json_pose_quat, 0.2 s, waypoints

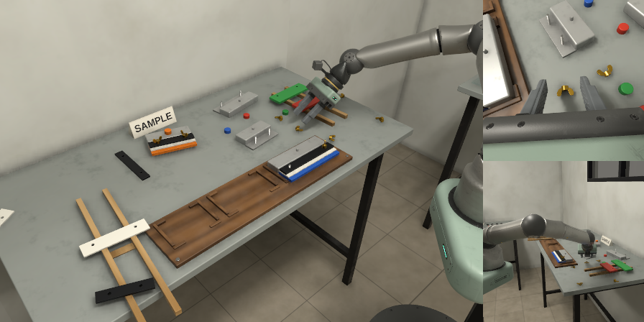R 489 -367 56, 61 36 -71, 50 -86 0, 48. Camera 481 813 768, 13 -78 -61, -99 -17 0
{"arm": {"position": [0.489, -0.367, 0.056], "rotation": [0.099, -0.892, -0.242, -0.368], "gripper": 0.048}}

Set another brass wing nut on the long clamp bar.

{"arm": {"position": [0.489, -0.367, 0.045], "rotation": [0.099, -0.893, -0.241, -0.368]}}
